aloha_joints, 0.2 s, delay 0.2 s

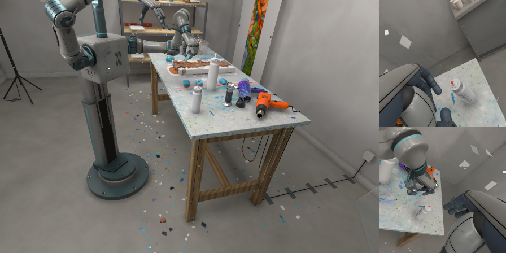R joints 151 28 82 86 -28 -104 73, 432 0 1334, 0 0 -100, 93 36 0, 93, tips 15 -10 122, 21 103 119, 4 105 123, -13 105 119, -28 101 98. L joints 84 40 135 96 32 120 161, 568 134 1163, 0 -2 -100, -91 42 -1, 11, tips 17 -26 104, 17 -69 106, 7 -36 87, -8 -32 78, -18 -32 70. Torso joints 782. Camera 1151 -911 1511, -38 74 -56, 86 50 7
[1.461, 0.705, 2.364, 1.676, 0.558, 2.088, 2.806, 0.12, 0.017, -0.026, 0.104, 0.017, -0.069, 0.106, 0.007, -0.036, 0.087, -0.008, -0.032, 0.078, -0.018, -0.032, 0.070, 2.642, 0.490, 1.434, 1.499, -0.491, -1.810, 1.275, 1.00, 0.015, -0.010, 0.122, 0.021, 0.103, 0.119, 0.004, 0.105, 0.123, -0.013, 0.105, 0.119, -0.028, 0.101, 0.098, 0.782]

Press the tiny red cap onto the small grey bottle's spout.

[1.473, 0.727, 2.368, 1.696, 0.571, 2.114, 2.800, 0.12, 0.017, -0.026, 0.104, 0.017, -0.070, 0.105, 0.007, -0.036, 0.087, -0.008, -0.032, 0.078, -0.018, -0.032, 0.070, 2.642, 0.490, 1.434, 1.499, -0.491, -1.810, 1.275, 1.00, 0.015, -0.010, 0.122, 0.021, 0.103, 0.119, 0.004, 0.105, 0.123, -0.013, 0.105, 0.119, -0.028, 0.101, 0.098, 0.782]
